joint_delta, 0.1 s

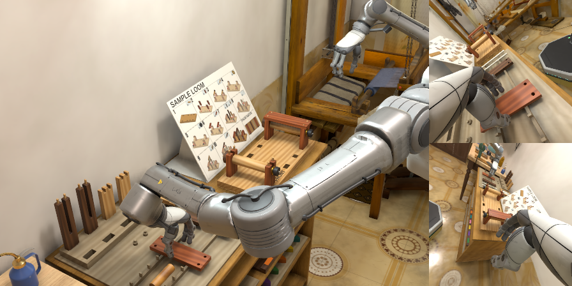R joints 50 54 -25 96 98 -89 -40, 648 -268 1003, 0 0 -100, 12 99 0, 43, tips 14 21 134, 25 80 136, 7 80 135, -11 43 71. L joints -5 79 -5 87 116 -69 -81, 422 609 801, 0 0 -100, -39 92 0, 52, tips 13 -18 134, 26 -85 135, 7 -86 135, -11 -44 71. Torso joints 707. Base. Camera -424 1069 1678, 71 -49 -51, -58 -82 -2

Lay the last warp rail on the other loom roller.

R500500500500500500500501t500500500i500500500r500500500 L505486491492487505493503t499502500i500499500m500499500r500499500 B500500500
